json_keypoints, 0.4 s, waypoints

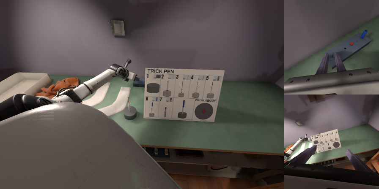R 366 -139 504, 58 57 -58, 46 -82 -33, 128. L 590 612 59, 72 18 -67, 24 -97 0, 25. Head 46 43. Camera 127 60 555, 50 53 -68, 72 -69 0
{"right": {"points": [296.0, -207.1, 573.8, 331.6, -78.3, 528.8, 400.3, -199.7, 479.2]}, "left": {"points": [503.4, 591.0, 139.3, 595.1, 590.5, 58.7, 584.3, 634.0, 58.7]}, "head": [0.808, 0.753]}

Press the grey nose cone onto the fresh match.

{"left": {"points": [509.8, 592.6, 134.0, 601.6, 592.3, 53.5, 590.7, 635.9, 53.5]}}
